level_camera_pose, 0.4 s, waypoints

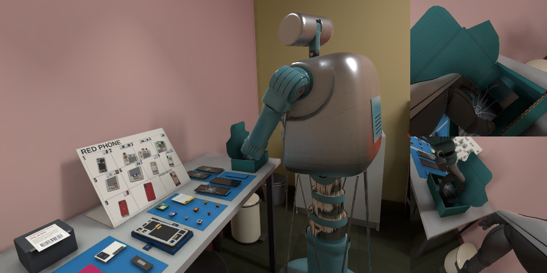R 439 281 1371, 0 100 0, -99 0 15, 96, tips 15 -12 123, 21 106 124, 4 106 125. L 234 370 1206, -2 100 1, 82 2 -57, 63, tips 15 -7 124, 21 -84 125, 4 -85 125. Base. Camera 433, -2 19 98, 100 9 0
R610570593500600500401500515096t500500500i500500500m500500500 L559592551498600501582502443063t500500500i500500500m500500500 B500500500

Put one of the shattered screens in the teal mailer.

L558604552499600501582502443048t502480499i500512499m500507499
